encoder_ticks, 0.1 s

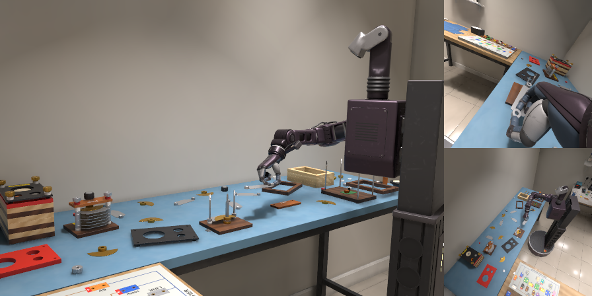R joints 72 30 -85 116 79 -50 22, 361 90 119, -30 18 -94, 38 92 5, 5, tips 15 24 91, 15 48 92, 5 36 60, -9 33 53, -17 31 49. Torso joints 645. Base. Camera -372 1250 455, 63 -76 -15, -77 -64 1
2863,2388,1084,3372,2950,1484,2298,5,15,24,91,15,48,92,5,36,60,-9,33,53,-17,31,49,645,0,0,2048

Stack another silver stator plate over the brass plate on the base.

2891,2305,1102,3253,3030,1462,2216,0,14,27,89,16,43,89,5,36,59,-9,34,54,-16,31,49,645,0,0,2048
